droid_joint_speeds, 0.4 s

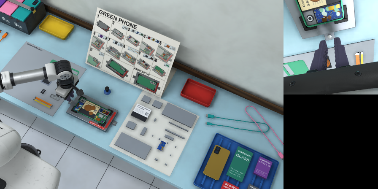R joints -74 105 83 120 73 88 43, 642 83 56, 0 0 -100, -100 0 0, 15. Torso joints 504. Base. Camera -30 -568 1627, 46 20 -86, 46 -89 4

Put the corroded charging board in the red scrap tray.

[0.23, 0.01, 0.06, 0.03, 0.02, -0.07, -0.25, 0.87, 0.000, 0.000, 0.000, 0.000]
